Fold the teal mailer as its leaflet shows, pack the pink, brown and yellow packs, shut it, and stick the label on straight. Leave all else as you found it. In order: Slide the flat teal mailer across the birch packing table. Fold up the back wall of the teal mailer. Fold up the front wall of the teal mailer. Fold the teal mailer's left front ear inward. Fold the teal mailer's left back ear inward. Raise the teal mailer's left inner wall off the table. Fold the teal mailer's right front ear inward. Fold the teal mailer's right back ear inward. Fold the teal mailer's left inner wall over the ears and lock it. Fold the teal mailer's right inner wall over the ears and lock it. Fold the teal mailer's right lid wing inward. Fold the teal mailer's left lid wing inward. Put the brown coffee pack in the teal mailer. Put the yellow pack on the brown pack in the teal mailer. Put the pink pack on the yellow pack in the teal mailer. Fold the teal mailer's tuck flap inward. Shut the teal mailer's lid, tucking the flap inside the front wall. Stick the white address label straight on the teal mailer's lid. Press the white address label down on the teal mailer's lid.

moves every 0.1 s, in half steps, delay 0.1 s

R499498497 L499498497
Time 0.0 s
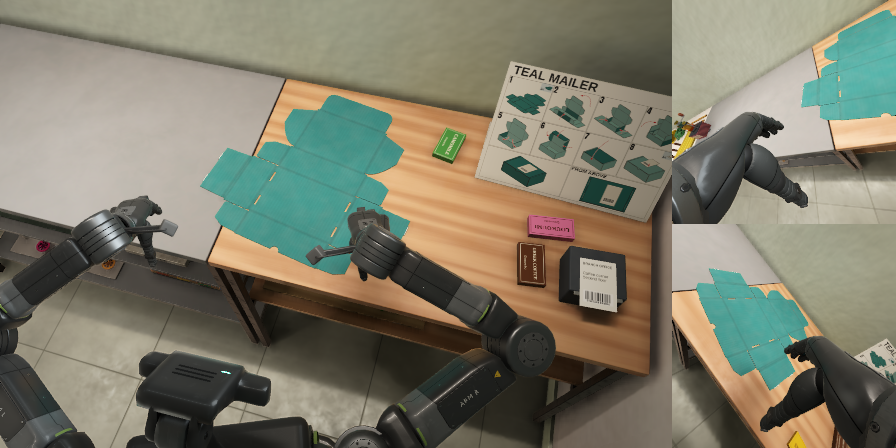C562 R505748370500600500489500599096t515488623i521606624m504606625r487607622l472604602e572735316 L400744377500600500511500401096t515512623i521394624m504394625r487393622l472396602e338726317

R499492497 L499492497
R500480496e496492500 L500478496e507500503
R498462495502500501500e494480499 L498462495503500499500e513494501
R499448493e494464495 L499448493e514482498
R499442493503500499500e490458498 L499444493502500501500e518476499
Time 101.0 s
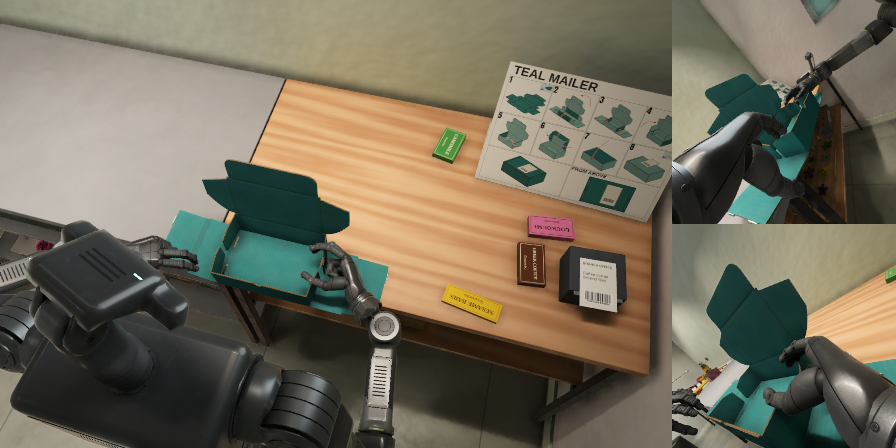C562 R478780375406517529527484595048t526520624i524583625m508583625r490540565l478539559e507775262 L401781372553584510417554485078t515500625i524406625m506407626r490459566l479461559e299726325

L426582488507486470500e556600352
L427594491507486470500e568596382
L440600496505488474500e570586431
L468594516504492482500e560576484
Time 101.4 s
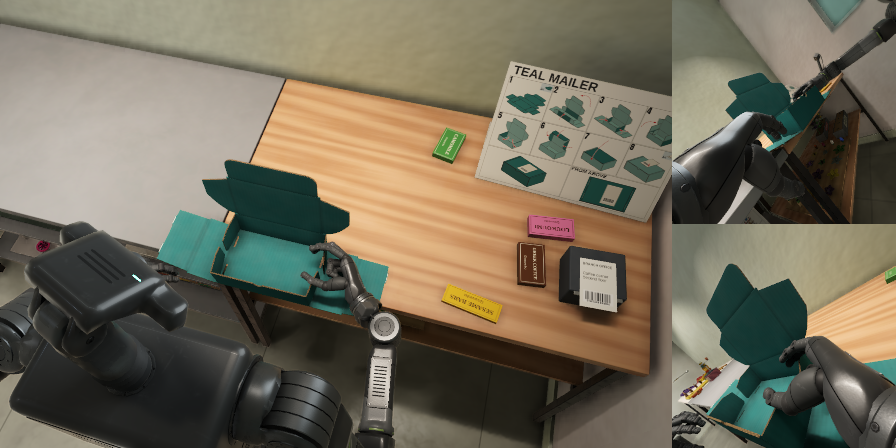C562 R478780375406517529527484595048t526520624i524583625m508583625r490540565l478539559e507775262 L388796370567572519430569481078t515500625i524406625m506407626r490459566l479461559e308743299

L493582539502496490500e553568524
L518562566502498496500e545560556
L531544581e538548570
L528522564
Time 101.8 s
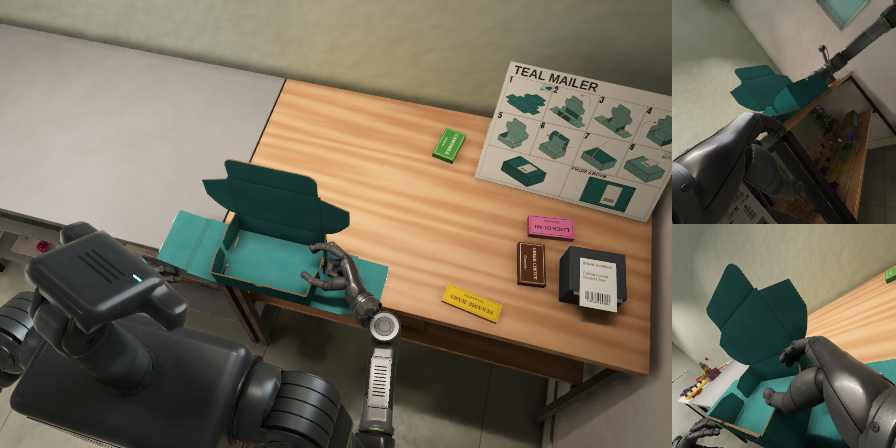C562 R478780375406517529527484595048t526520624i524583625m508583625r490540565l478539559e507775262 L387810378571566523437575480078t515500625i524406625m506407626r490459566l479461559e318757301

hold
hold
hold
L502500501
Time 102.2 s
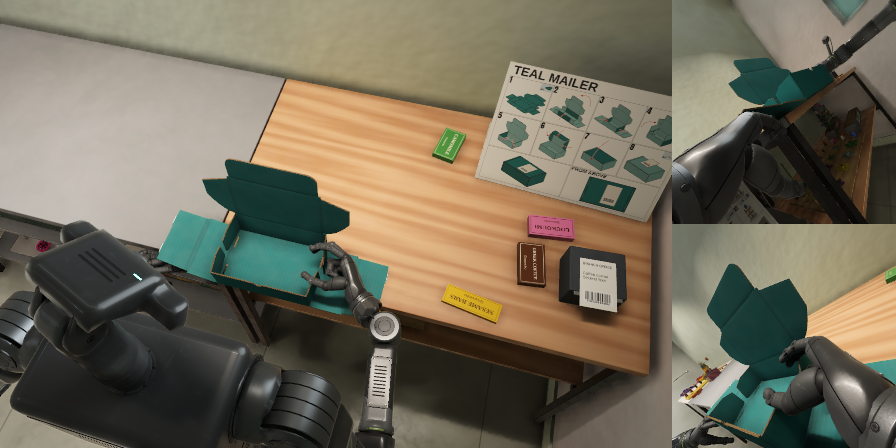C562 R478780375406517529527484595049t526520624i524583625m508583625r490540565l478539559e507775262 L389812384571567522436574480078t515500625i524406625m506407626r490459566l479461560e322761308

Rt492491501m498500501r500500501
Ri500499501m498499501
R497518497t492492500i500498500m498498500
R495518496t492493500m498498500
Rt490492500m498498500
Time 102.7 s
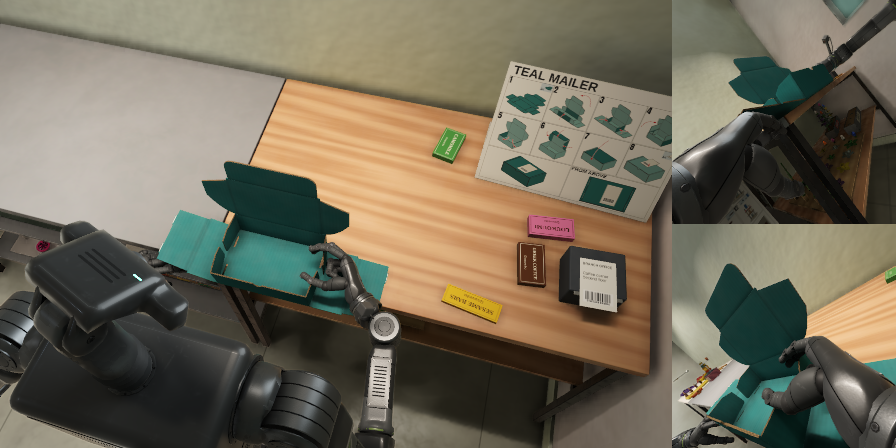C562 R478780375406517529527484595048t528519624i524582625m508582625r490540566l478539559e507775262 L390812384571567522436574480078t515500625i524406625m506407626r490459566l479461560e322761308

Rt487490500
Rt485489500m497499500
Rt483487500
Rt481487499
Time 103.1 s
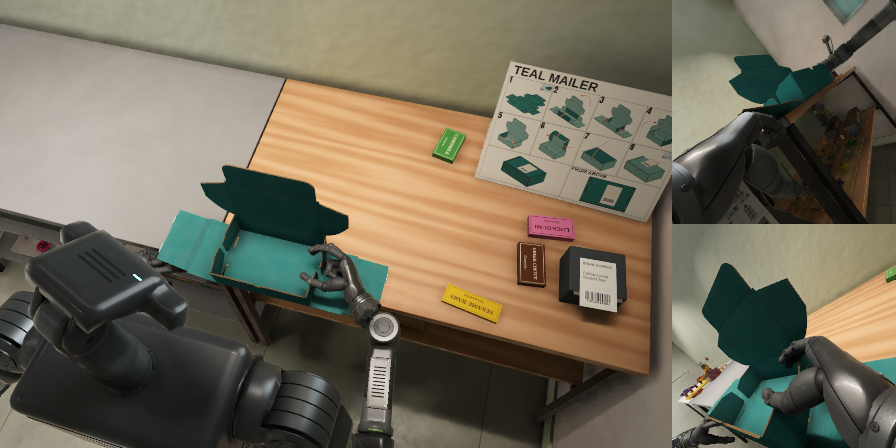C562 R477780375406517529527484595047t528519624i524581625m508580625r490540566l478539559e506775262 L390812384571567522436574480078t515500625i524406625m506407626r490459566l479461560e322761308

Rt480486499m497500500 L504496502t500499500i500502500m500502500
Rt478486498 L507474503500504500500t500494500i500507500m500507500
Rt476487498 L514448504500508500500t500492500i500506500m500506500
Rt475487497m497501500 L521430507500514500500t500493500i500503500m500503499l500500499
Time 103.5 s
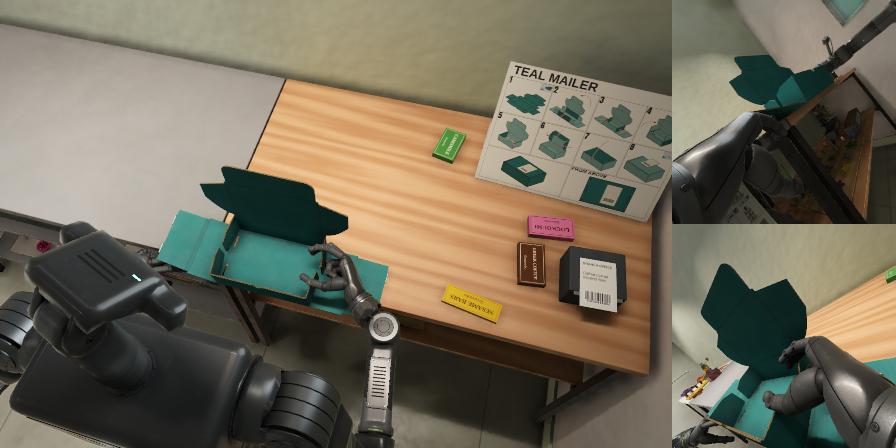C562 R477779375406517529527484595050t524516624i524581625m507580625r490540566l478539559e507775262 L390809384571567522436574481071t515497625i524411625m506411626r490459566l479461560e321761308

Rt474487497m496502501 L527426508500516500500t500501500i500501500m500501500l500501500e469472530
Rt474487496 L532428512500520500500t500497500i500505500m500504500l500500501
Rt487494499i500498500m498500500 L536430512498522499500l500500501
Rt493502499i499496500m500497499r500500499l501501499 L540434514498526499500t500497500
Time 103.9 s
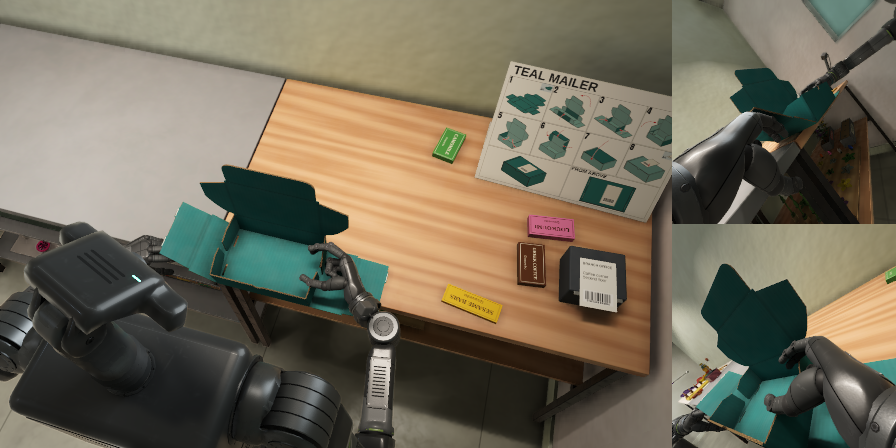C562 R477779375406517530527484595052t520514625i524581625m506580626r490540566l478539559e507775262 L395796385573567513434574489063t515493625i524415625m506415626r490459566l479461560e316756313

Rt495508499i499494500m500495499r500500497l501501497 L543436516500528500500t500497500i500502500m500502500l500500499
Rt493506499 L547442517500532500500t501487499i500507500m500507499r500500498l501500498
Rt491498500i500499500m499500500r500500497 L552448517500534500500t501480497i499511499m500510498r500500497l501500497e515494582
Rt491492501i500502500r500500497l500500498 L557456515500534500500t500502500i500498500m500497500r500500501l500500501e526502582
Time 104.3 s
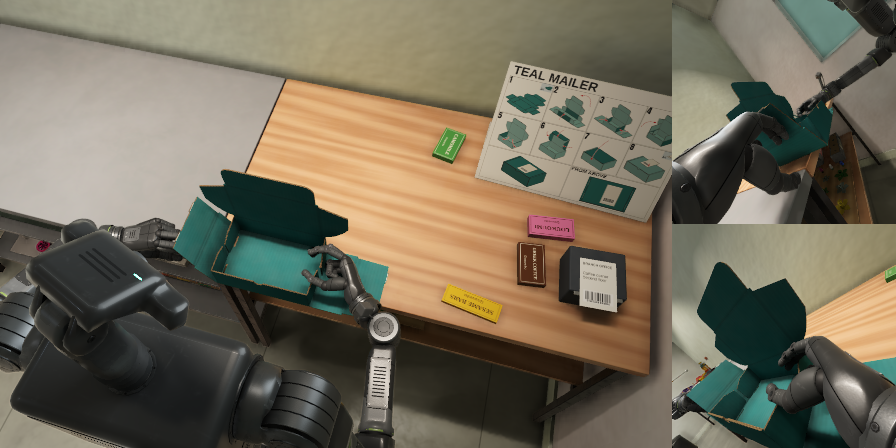C562 R477780375406517529527485595034t525527623i523576625m508576624r490540563l479540557e507775262 L402785387574567501433574499053t515487625i524419625m506420625r490459565l479461559e315754325

Rt491489501i500503500m498502500l500500498 L562462513502532501500m500492501
Rt491488501i500503500m498502500r499501498l500501498 L568470505504528502500m500488501r500500502l500500502
Rr499501500l500501500 L572474498506522501500m500491501
Rt490489501m498502501r500500501l500500501 L567482494513514501500
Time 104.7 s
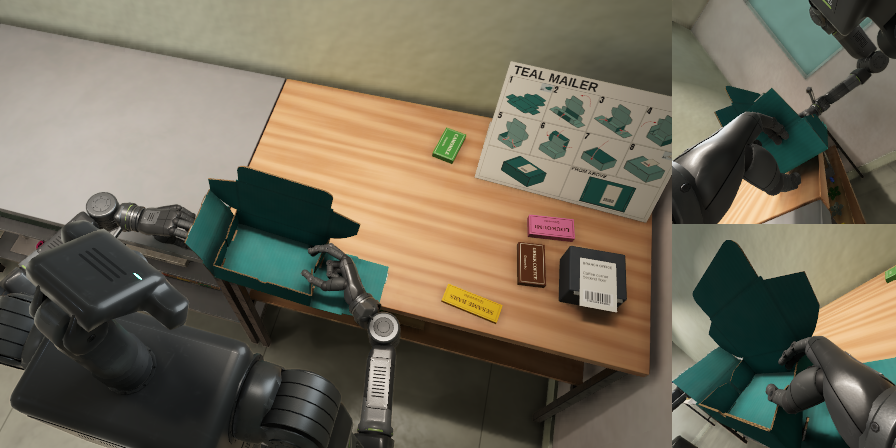C562 R477780375406517530527484595038t525526623i523578625m508578624r490541560l479540554e506775262 L415777388573567485435574516056t515488625i524417625m506418625r490460566l478461560e321755340

Rt490489501i501501500r500500502l500499502 L560488490519506502500m501495501
Rr500500502l501499502 L552500489525502507500
Rr500500502l501499502 L549512485529498513500
Rt489492501i500501500r500500502 L546522486532496521500i501495501
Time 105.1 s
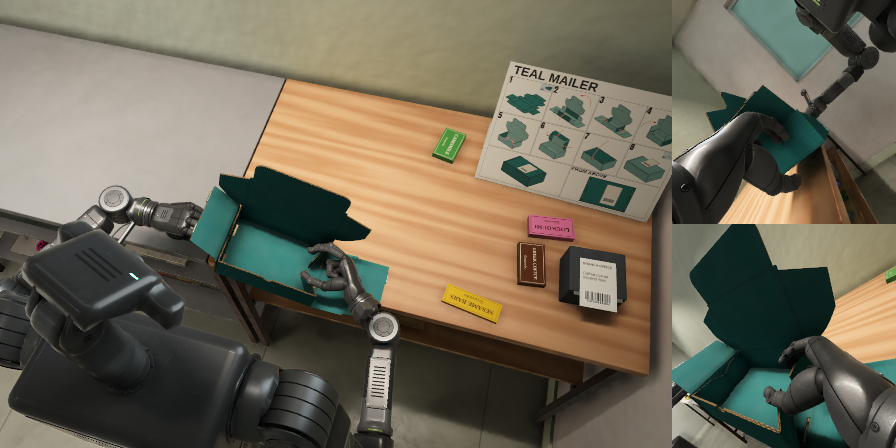C562 R477780375406517530527484595046t527520624i524579625m508582625r490541562l479540556e507775262 L422774388572569490435571528054t515489625i523422625m506419625r490460566l479461560e326757344

Rl500500501 L542528486532494526500i501492501e488484508
Rm499497500r500500501l500500501 L539532487531492528500i501488501m500489502
Rr500500501 L535536487533490529500i501485501m500486502
Rt486502500 L535538486533490529500i502484501m501484502
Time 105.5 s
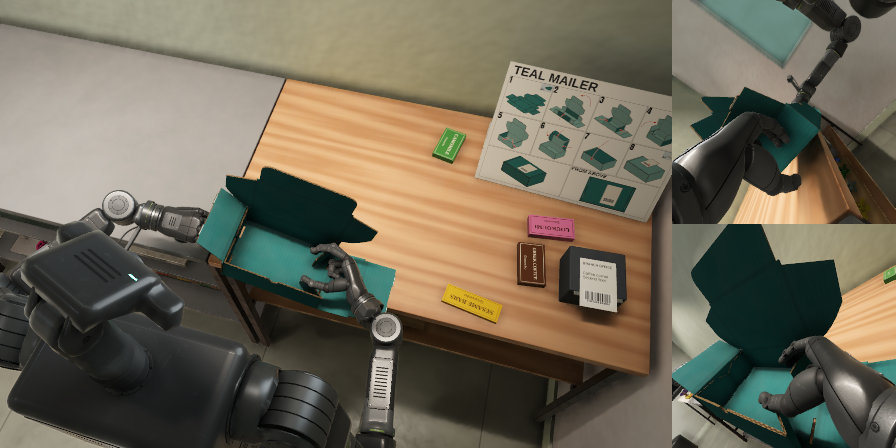C562 R479780375406517529527485595056t530511624i524580625m507583625r490541564l479539558e507775262 L425777388563578508426556537049t515489625i523426624m506425624r490460566l479461560e323754345

Rt485508500i500498500m499495500 L534536483533490529500i502483501m502481502
Rt486514499i499496500m499493499r500500497l500501498 L531526486523494522500i502483500m502479501
Rt486514499i499494500m498491499 Li502484500m502479501
Rt494505499i500497500m498493499l501501498 Li501489499m500482500
